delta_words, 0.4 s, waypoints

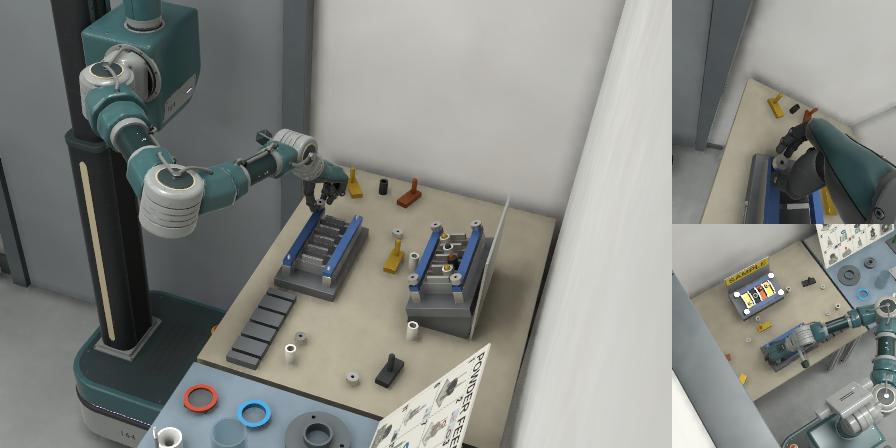R 22 1089 1433, 1 100 1, 64 -1 76, 27, tips 15 26 124, 24 67 125, 6 68 125, -10 41 61, -22 40 56. Base. Camera 1170, 3 63 78, 100 -5 0

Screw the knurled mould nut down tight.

R left 7 up 1t500500500i500500500m500501500r500500503l500500503 B500500500
